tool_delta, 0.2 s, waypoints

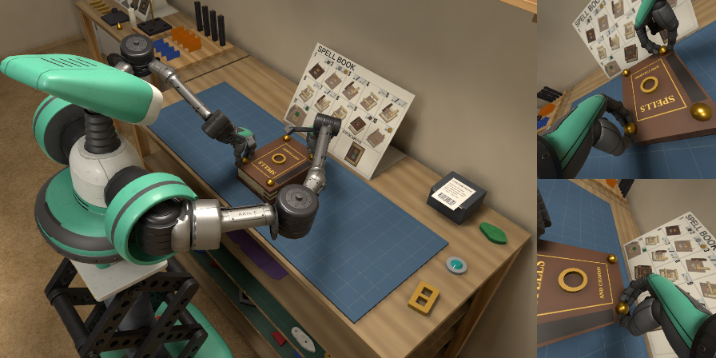R 139 988 1131, 1 100 -1, -5 1 100, 19, tips 12 29 124, 23 64 125, 6 63 124, -10 40 62, -21 39 56. L -76 988 1112, -1 100 1, -54 0 -84, 19, tips 15 -30 124, 23 -65 125, 6 -64 124, -10 -40 60, -21 -40 55. Base. Camera 1081, 0 70 72, 100 0 0

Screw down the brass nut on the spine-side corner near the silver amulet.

R502502500501500545486t503510497i500496499m500497499r500500497l501500499 L499500500500501544485t501491498i500504499m500503499r500500497l500500499 B500500500
